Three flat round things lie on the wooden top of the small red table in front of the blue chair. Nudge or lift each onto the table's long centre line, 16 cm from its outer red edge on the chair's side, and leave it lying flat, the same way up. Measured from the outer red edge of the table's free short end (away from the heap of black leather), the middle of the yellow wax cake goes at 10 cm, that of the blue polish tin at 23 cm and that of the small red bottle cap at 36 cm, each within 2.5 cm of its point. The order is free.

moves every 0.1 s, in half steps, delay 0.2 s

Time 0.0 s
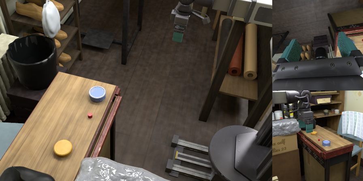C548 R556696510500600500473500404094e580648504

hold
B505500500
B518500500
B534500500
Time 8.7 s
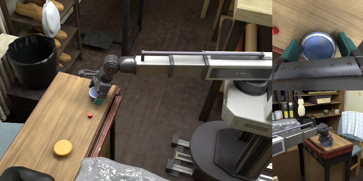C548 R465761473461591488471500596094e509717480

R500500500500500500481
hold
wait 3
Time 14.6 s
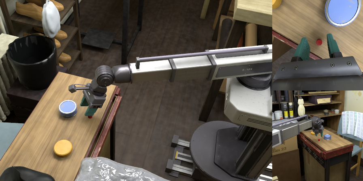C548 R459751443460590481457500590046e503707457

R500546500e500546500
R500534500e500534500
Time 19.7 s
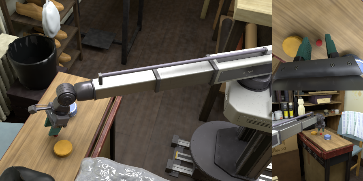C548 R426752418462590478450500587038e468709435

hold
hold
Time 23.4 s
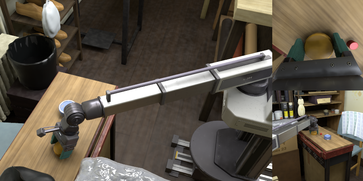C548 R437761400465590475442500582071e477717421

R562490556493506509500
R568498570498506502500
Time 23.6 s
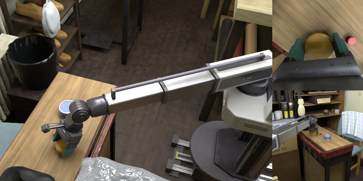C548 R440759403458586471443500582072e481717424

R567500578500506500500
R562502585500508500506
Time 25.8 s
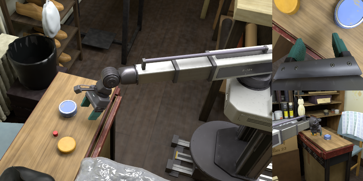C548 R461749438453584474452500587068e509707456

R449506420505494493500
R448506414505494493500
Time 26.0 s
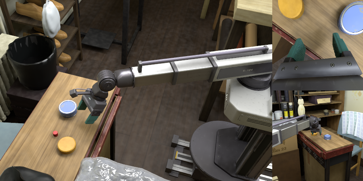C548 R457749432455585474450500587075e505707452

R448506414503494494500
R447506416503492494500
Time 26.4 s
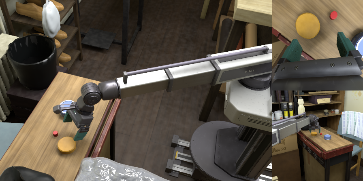C548 R447751414460588475446500584090e491707436

R469504450
R482502474500498498500
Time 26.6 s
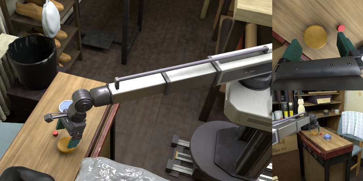C548 R441751406463590475444500583090e484707429

R495500491
hold
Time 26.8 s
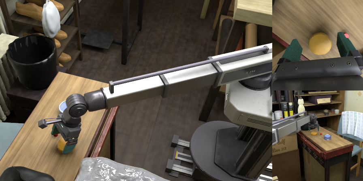C548 R439751403465590476443500582090e479707423

hold
hold
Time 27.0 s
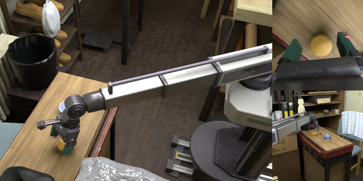C548 R438752401465590475443500582090e478708422

R500506500
R500518500e502518500
R500534500e500534498
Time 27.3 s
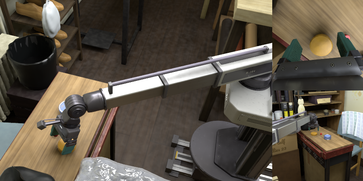C548 R438751401465590475443500582090e478707422

R500544500e500542498
R500544500e500544500
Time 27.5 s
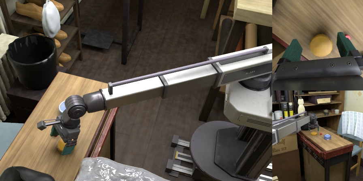C548 R438753401465590475443500582090e479709422

R500532500e500532500
hold
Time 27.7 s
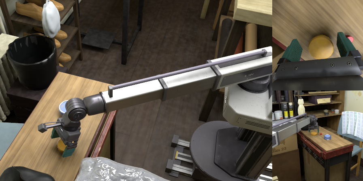C548 R438757401465590475443500582090e479713422

hold
hold
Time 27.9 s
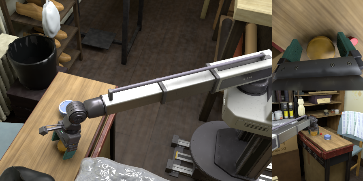C548 R438761401465590475443500582090e479717422

hold
R505500509
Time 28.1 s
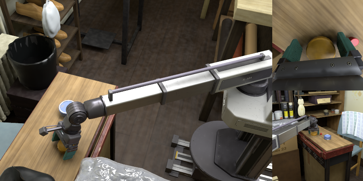C548 R438761401465590475443500582090e479717422

R512500517500500500477
R510500515
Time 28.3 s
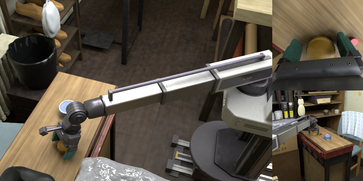C548 R438761401465590475443500582090e479717422

hold
R500500500
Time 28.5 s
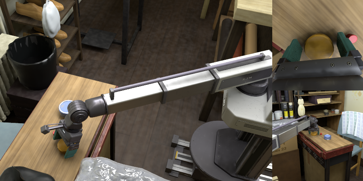C548 R440761403465590475443500582090e480717424

hold
hold
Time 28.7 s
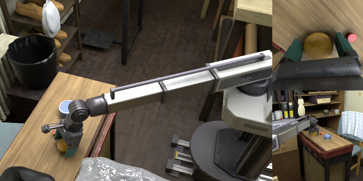C548 R440761404465590475443500582079e480717425

hold
hold
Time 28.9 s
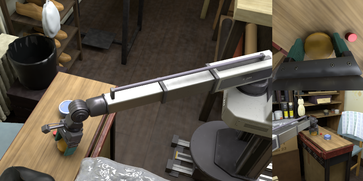C548 R440761404465590475443500582071e480717425

R502498502500500502494
R513490508493502511500
R529482520488502520500
R552484540492504515500
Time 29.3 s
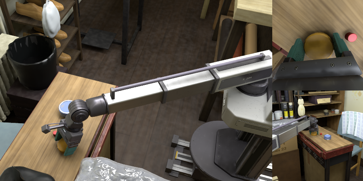C548 R440761404465590475443500582071e481717425

R568492556497506506500
R571498567498508500500
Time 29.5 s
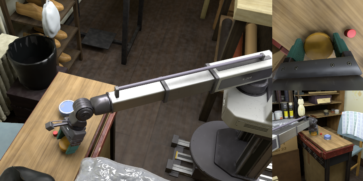C548 R443759406459587472443500582071e486717428

R566500574500508500500
R555502580500506500500
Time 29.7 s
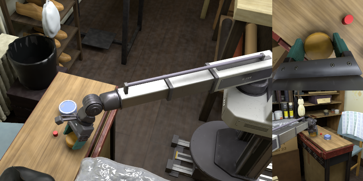C548 R448759409456585471445499583071e495717433

R546502587500506500500
R531500595500506498500
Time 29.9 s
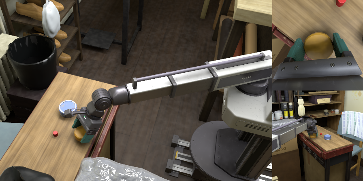C548 R457758419455585472448500585071e502717440

R515500599502508498500
R497500599502508500500
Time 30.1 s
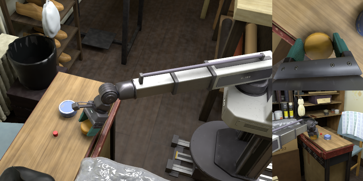C548 R461759427454585473449500586071e508717447

R483500597500508500500
R470500595500508500500
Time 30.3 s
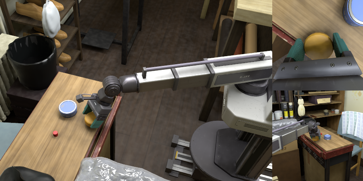C548 R463758438454585474452500587071e510717456

R460500592500506500500
R453500591502506500500
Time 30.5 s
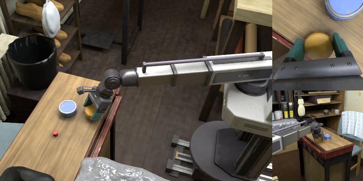C548 R462758448453585476454500589071e509717464

R449500587502508500500
R444500584500508500500
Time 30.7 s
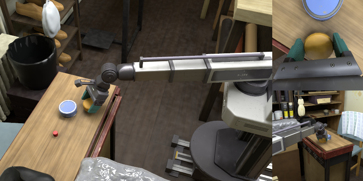C548 R458758457453585477456500590071e506717472

R446502578502508500500
R458510562505506489500
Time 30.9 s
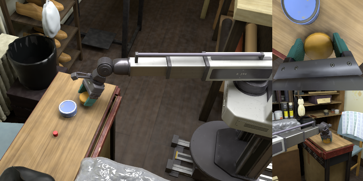C548 R453758467452585478458500591071e501717479

R473518542510504481500
R487514522508502483500
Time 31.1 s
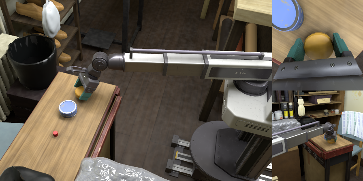C548 R447759475452585480461500592071e495717485

hold
hold
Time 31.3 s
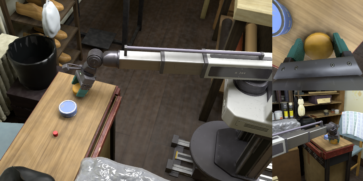C548 R444760480457589483462500592071e489717488

hold
hold
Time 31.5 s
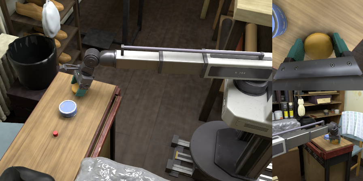C548 R443761481460590484462500593071e487717488

R500500500500500500519
hold
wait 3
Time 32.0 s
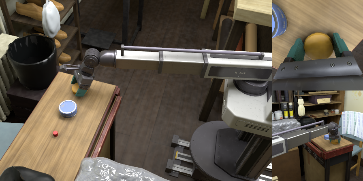C548 R443761481460590484462500593071e487717488

hold
hold
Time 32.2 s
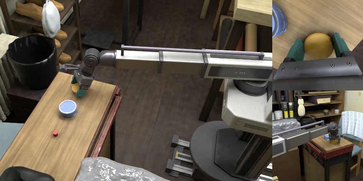C548 R443761481460590484462500593077e487717488

hold
hold
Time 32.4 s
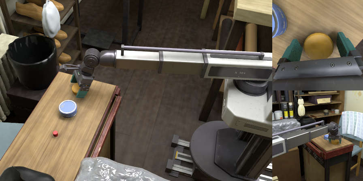C548 R443761481460590484462500593090e487717488

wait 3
R500490500e500490500
R500474500e500474500
R500458500e502460500
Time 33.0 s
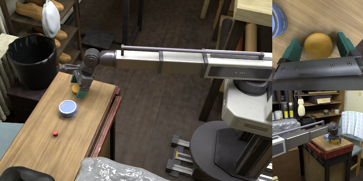C548 R443761481460590484462500593090e487717488

R500454500e500454500
R500462500e500462500
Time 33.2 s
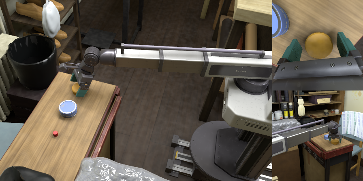C548 R443758481460590484462500593090e487715488

R500480500e500480500
hold
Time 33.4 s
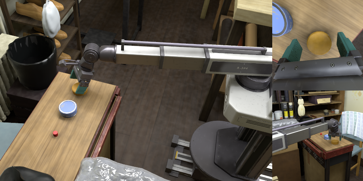C548 R443753481460590484462500593090e487710488

hold
hold
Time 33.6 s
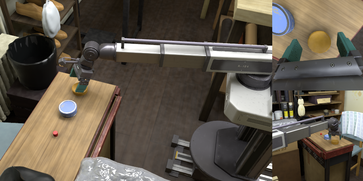C548 R443751481460590484462500593090e487707488

hold
R529500502500502500504
R559500506500506500500
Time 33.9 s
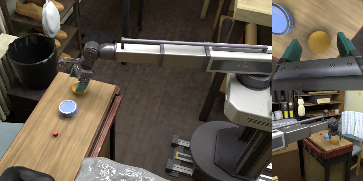C548 R443752481460590484462500593090e487707488

R588500511500508498500
R603502513500510498500
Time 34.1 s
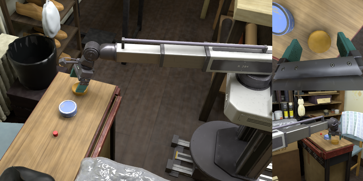C548 R445752481460590484463500593090e489707488

R608502512502512498500
R610502512502512498500
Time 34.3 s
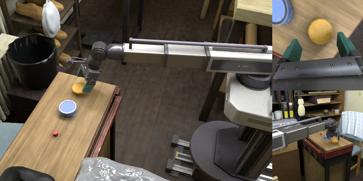C548 R454752482460591485466500594090e498707489

R608502512499510496500
R605502512499510496500
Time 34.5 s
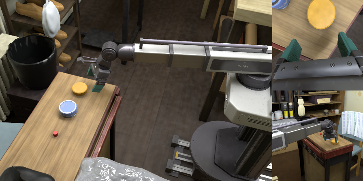C548 R465752483460591487470500595094e509707489

R588502511500508498500
R566502508502506498500
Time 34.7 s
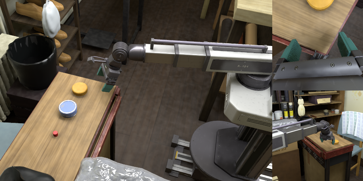C548 R476752485460591489473500596094e521707489

R533502504
R510500501500502500500
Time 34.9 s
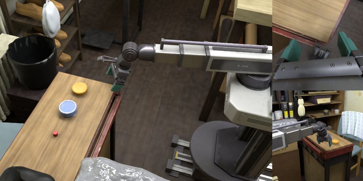C548 R486752486461591490476500597094e530707490

hold
hold
